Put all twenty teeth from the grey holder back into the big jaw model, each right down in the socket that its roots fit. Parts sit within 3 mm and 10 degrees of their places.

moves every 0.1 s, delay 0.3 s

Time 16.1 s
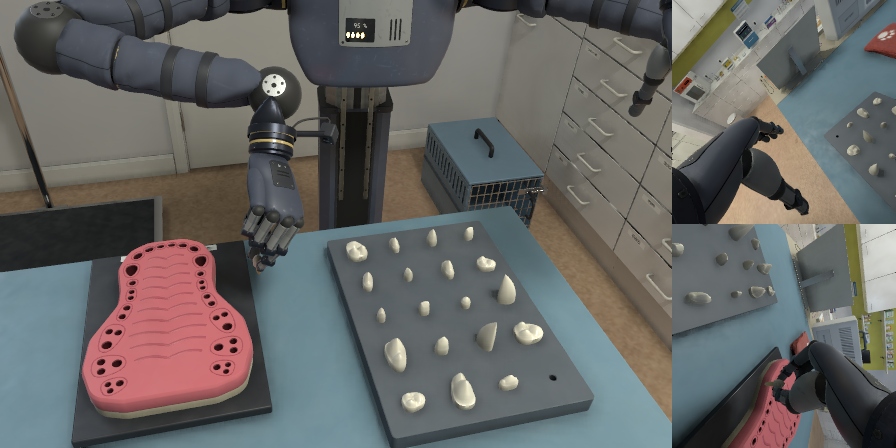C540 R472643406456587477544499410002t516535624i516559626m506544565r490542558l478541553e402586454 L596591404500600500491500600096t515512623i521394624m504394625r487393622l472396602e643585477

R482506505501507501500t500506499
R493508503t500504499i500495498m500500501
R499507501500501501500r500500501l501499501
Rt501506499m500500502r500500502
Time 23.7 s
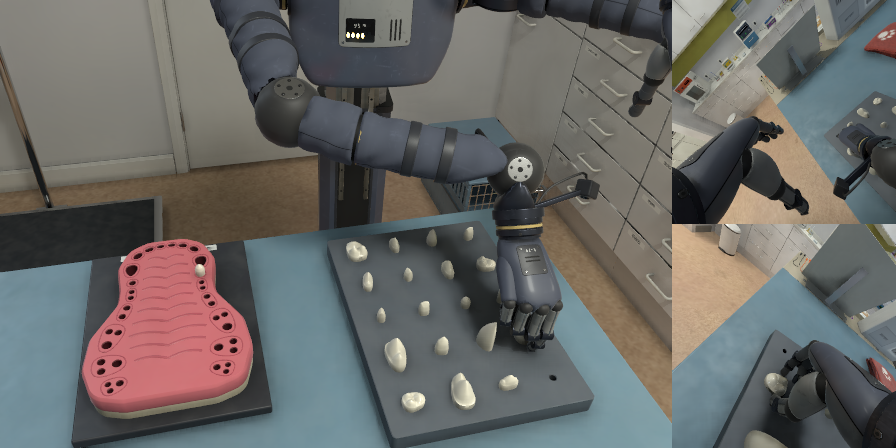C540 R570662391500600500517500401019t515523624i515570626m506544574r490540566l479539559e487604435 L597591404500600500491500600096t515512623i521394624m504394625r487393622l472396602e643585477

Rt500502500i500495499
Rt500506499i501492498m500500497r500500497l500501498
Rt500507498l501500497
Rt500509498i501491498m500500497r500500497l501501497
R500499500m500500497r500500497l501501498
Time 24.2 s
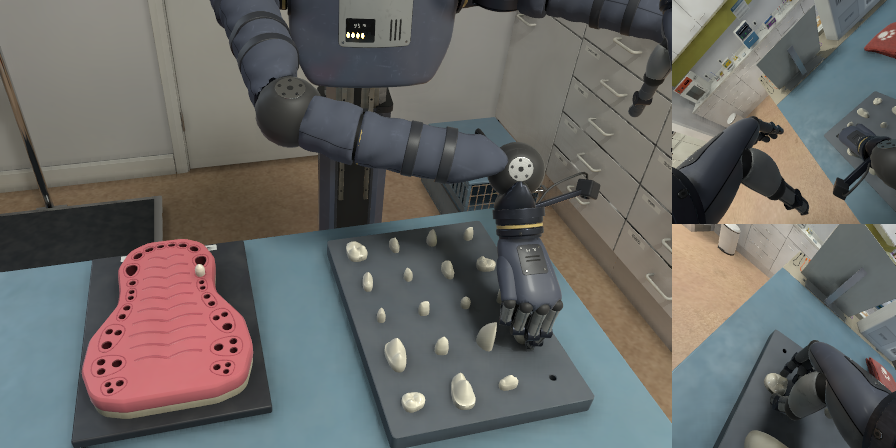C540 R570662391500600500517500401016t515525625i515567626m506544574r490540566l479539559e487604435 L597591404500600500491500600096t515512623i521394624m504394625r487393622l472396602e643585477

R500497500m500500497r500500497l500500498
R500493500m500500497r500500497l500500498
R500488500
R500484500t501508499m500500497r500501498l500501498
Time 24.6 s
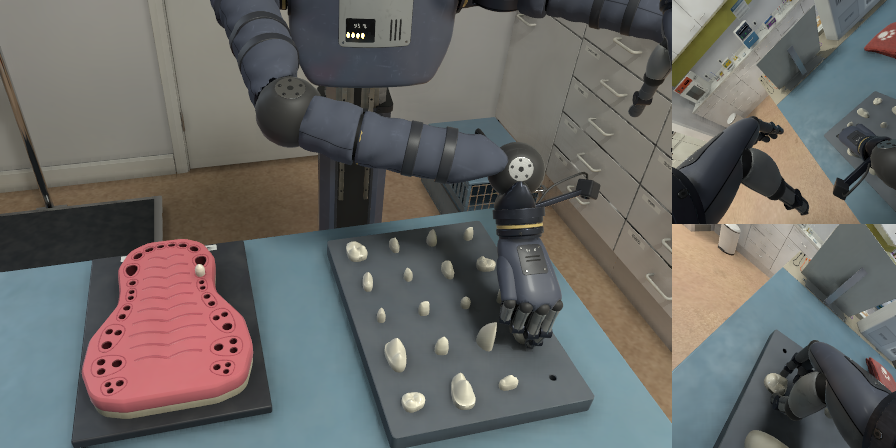C540 R570662391499600500517500401015t515525624i515566626m507544570r490540562l479540556e487604435 L597591404500600500491500600096t515512623i521394624m504394625r487393622l472396602e643585477

R499480500
R495473499
R490467498t501508498m500501498r499501499l500501499e487482493
R474466496500499500500e471482490
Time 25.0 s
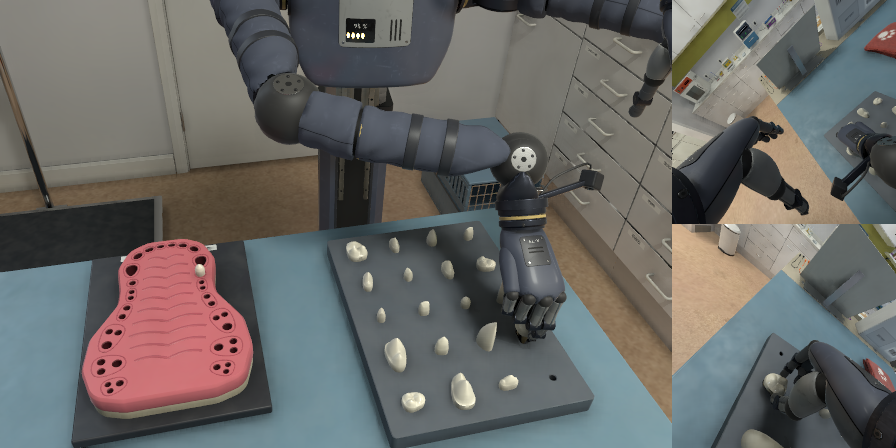C540 R570656391500600500517500401015t515525625i515566626m507544566r490541559l479540553e487601434 L597591404500600500491500600096t515512623i521394624m504394625r487393622l472396602e643585477

R457469494e456485489
R444482492500498500500e444492492
R438495492501498500500e440499497
R437501491501498500500e440500502
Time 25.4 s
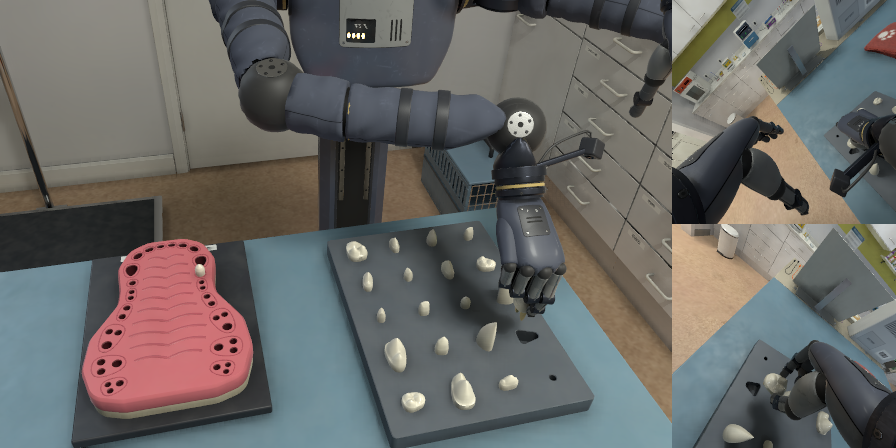C540 R562642390500600499518499402015t515525624i515566626m507545564r490542558l478541552e475594430 L597591404500600500491500600096t515512623i521394624m504394625r487393622l472396602e643586477

R437501491
R438500491501498500500
R438500492
R437500492500498500500e448498519
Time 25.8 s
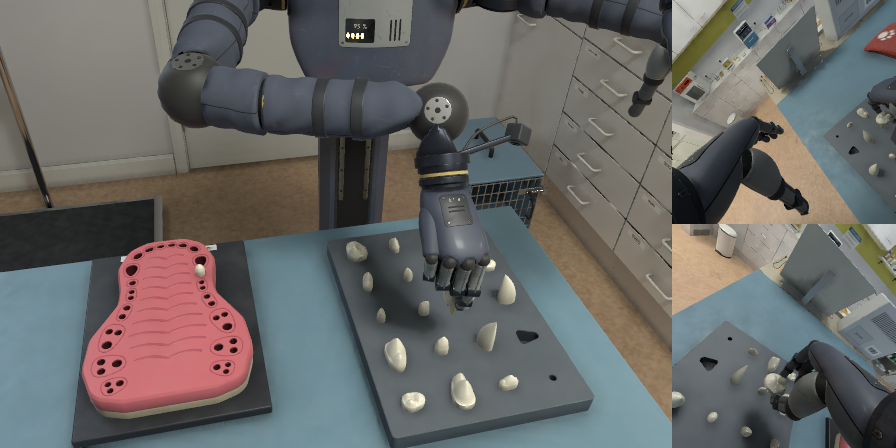C540 R539639386500600499520499402015t515525624i515566626m507545564r490542558l478542552e454594429 L596591404500600500491500600096t515512623i521394624m504394625r487393622l472396602e643585477

R437500491e450495522
R438500491500499500500e455495524
R438500491501498500500
R438500491501498500500
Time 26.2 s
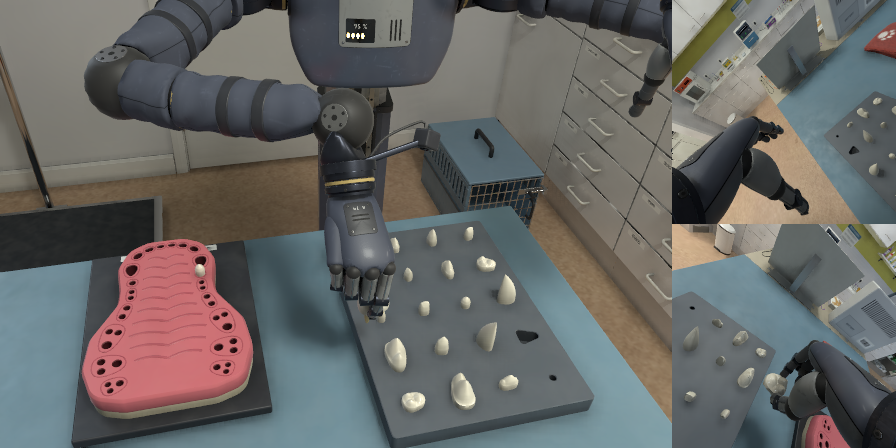C540 R507639381500600499523499403015t515525624i515566626m507545564r490542558l478542552e424593438 L597591404500600500491500600096t515512623i521394624m504394625r487393622l472396602e643586477

R438500491
R437500491500499500500
R437500492500498500500e473495528
R438499491500498500500e478492524
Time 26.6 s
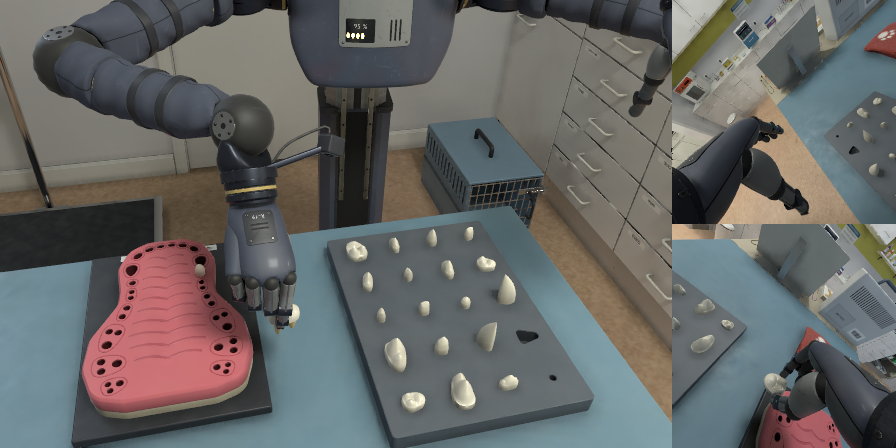C540 R480639376500600500526500403015t515525624i515565626m507545564r490542558l478542552e407592450 L597591404500600500491500600096t515512623i521394624m504394625r487393622l472396602e643585477

R440500491500498501500
R446503492
R454506494500499500500
R466510496
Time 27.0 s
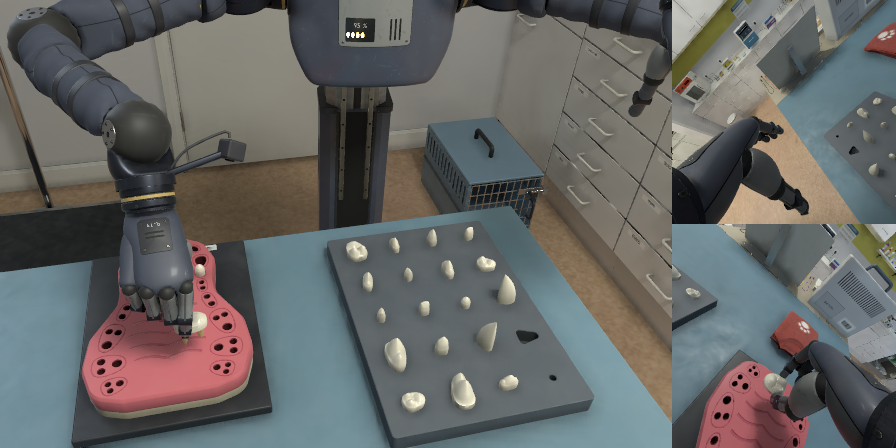C540 R452639372500600500528500404015t515525624i515565626m507545564r490542558l478542552e396590461 L596591404500600500491500600096t515512623i521394624m504394625r487393622l472396602e643586477

R478514497
R489514498
R497510499
R501506500
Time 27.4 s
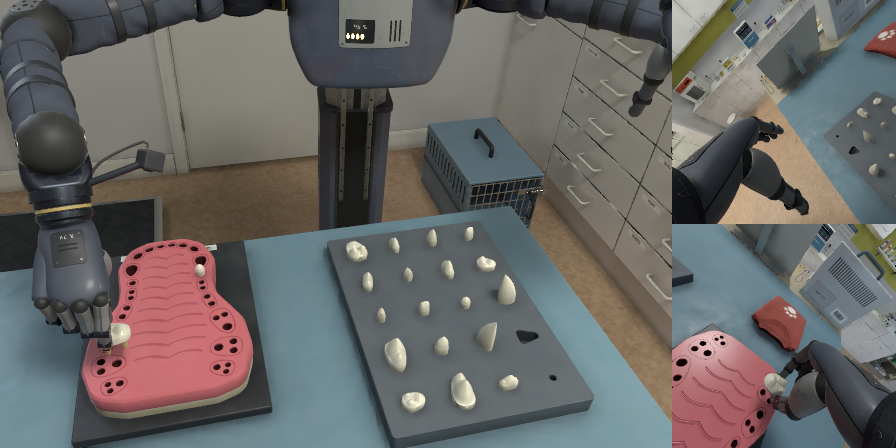C540 R434643369500600500530500405015t515525624i515565626m507545564r490542558l478542552e394592465 L596591404500600500491500600096t515512623i521394624m504394625r487393622l472396602e643586476

Rt500508498r500501499
R500500501
hold
hold
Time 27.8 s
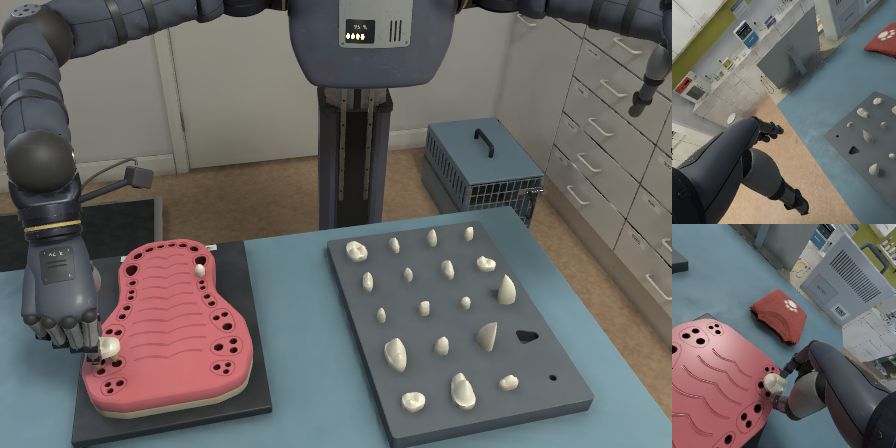C540 R432647368500600500530500404015t515525624i515565626m507545564r490542558l478542552e394593465 L597591404500600500491500600096t515512623i521394624m504394625r487393622l472396602e643586476

hold
R500501500500499500500
R500504500
R500506500
R500508500
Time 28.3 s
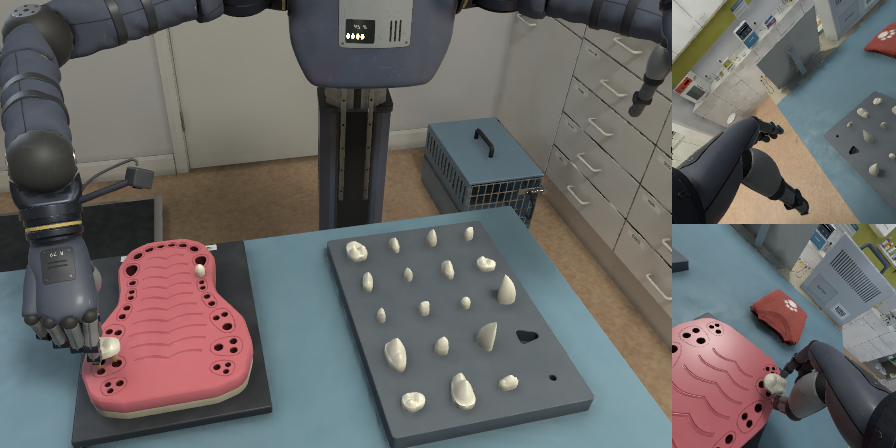C540 R432647369500600500530500405015t515526624i515565626m507545564r490543557l478542552e394593465 L597591404500600500491500600096t515512623i521394624m504394625r487393622l472396602e643586476

R500509500
R500510501
R500509500
R500507500
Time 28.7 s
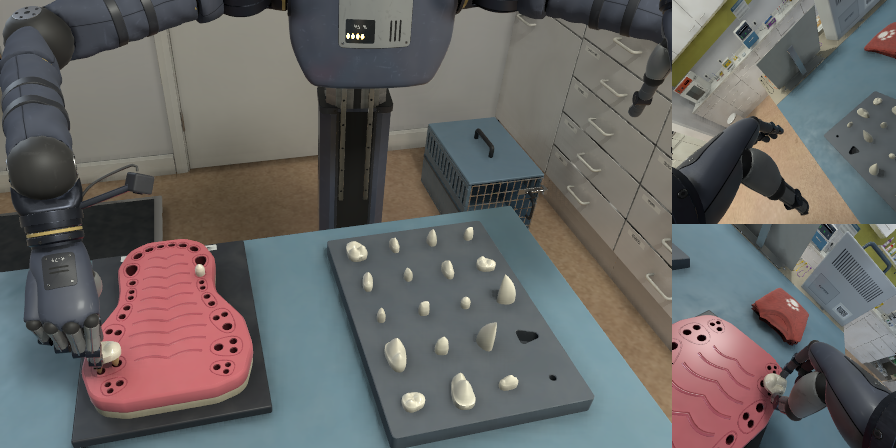C540 R432650369500600500530500405015t515526624i515565626m507545564r490543557l478542552e394594465 L596591404500600500491500600096t515512623i521394624m504394625r487393622l472396602e643586476

R500505500
R500503500
hold
hold
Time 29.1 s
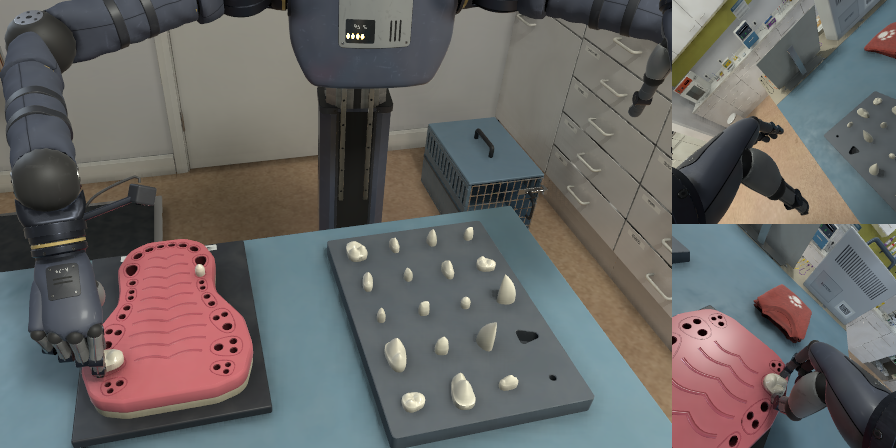C540 R432653369500600500530500405015t515526624i515565626m507545564r490543557l478542552e394595465 L596591404500600500491500600096t515512623i521394624m504394625r487393622l472396602e643586476

Rt500506499i501494499
R500501500t500502500i500498500
R500499500t500499500i500501500
R500498500t500498500i500502500
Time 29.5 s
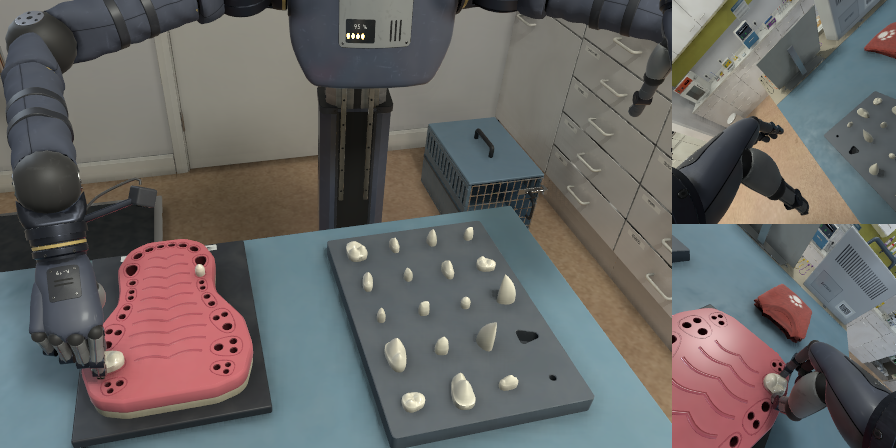C540 R432654369500600500530500405015t515526624i515565626m507545564r490543557l478542552e394595465 L597591404500600500491500600096t515512623i521394624m504394625r487393622l472396602e643586476

R500496500t500496500i500503500
R500492500t500496500i500504500
R500489500t500495500i500507499m500499504r500500502l500499502
R502487501t500497500m500499507r500497504l501497503
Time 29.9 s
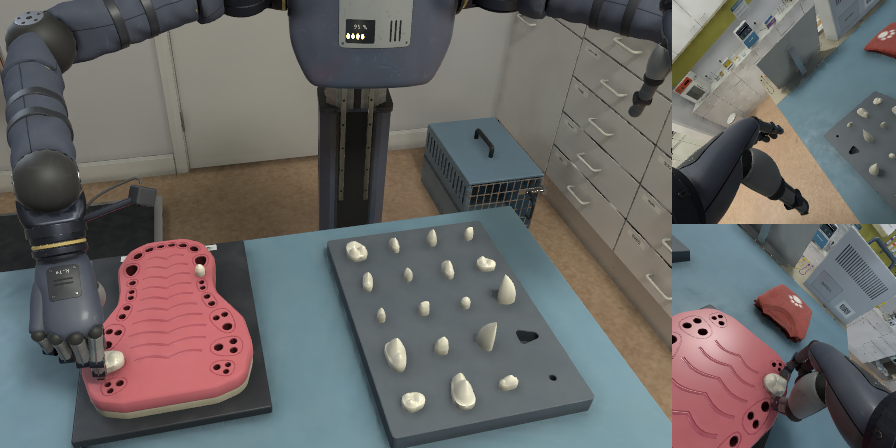C540 R432653369500600500530500405018t515523624i515568626m507545564r490543557l478542552e394595465 L596591404500600500491500600096t515512623i521394624m504394625r487393622l472396602e643586476

R510485502499501500500m500499507r500498506l500499503
R522484502499501501500i500501500m499500505r500500504l500500502e502491495
R540487504500502503500m499500503r500501503l500500502
R556490507499503504500m500500502r500500502
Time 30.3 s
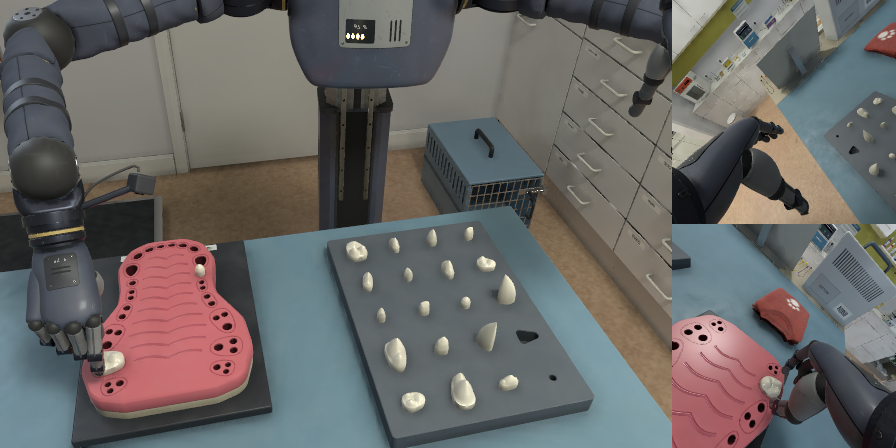C540 R434647369500600500530500405025t514519624i515575625m507544570r490540561l479539555e394593465 L596591404500600500491500600096t515512623i521394624m504394625r487393622l472396602e643586476

R564495508499503504500r500500502l500500502
R565497507499504505500m500500501r500500502
R565499508499504505500r500499501l501500502
R565500508499503504500r500499501e536502467
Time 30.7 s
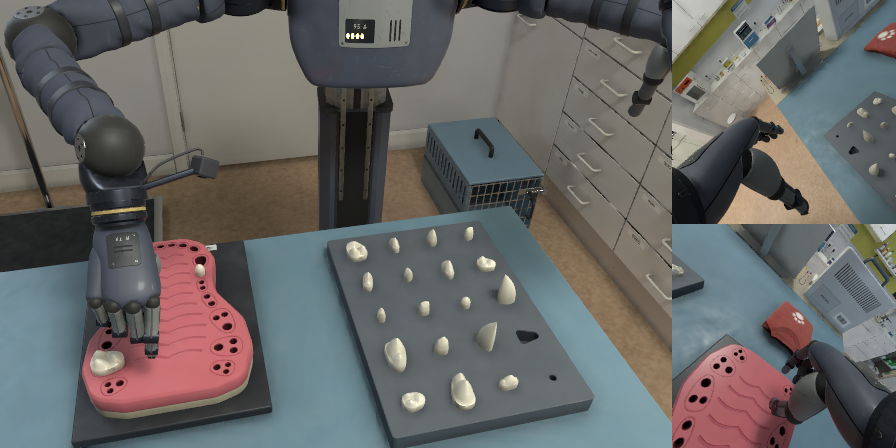C540 R452643372496600498527500404026t514519624i515575625m506543573r490541564l478539557e397592460 L596591404500600500491500600096t515512623i521394624m504394625r487393622l472396602e643586476

R566500508499503504500e544500465
R566499508499504505500e548501467
R566500508499504505500e555503469
R565500508500503504500e558500473
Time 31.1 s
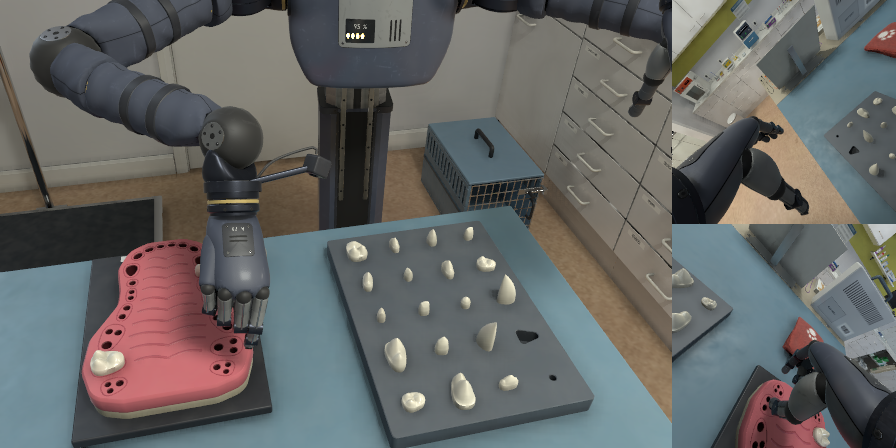C540 R485643376488599497521500402026t514519624i515575625m506543574r490540566l479539559e416593443 L596591404500600500491500600096t515512623i521394624m504394625r487393622l472396602e643585477

R565500508500503504500
R563501508499503505500
R558502507499503504500
R551502506499503503500
